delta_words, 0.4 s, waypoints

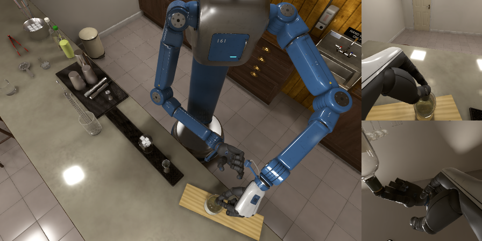R 264 980 262, -29 -70 -66, 90 3 -43, 39, tips 21 25 177, 21 108 179, 9 61 105, -14 57 94, -30 55 84. L 216 1001 136, -54 83 13, 25 1 97, 0, tips 24 -56 176, 24 -73 178, 9 -62 105, -14 -57 93, -30 -56 84. Camera 1267, 3 88 48, 100 -3 0

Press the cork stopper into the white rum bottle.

R left 1 down 1 near 2 tipaway 0 close 1i500500500m500500500r500500499l500500500 L right 2 up 7 tipaway 0t496503501i498489501m500500501r500500501l500500501
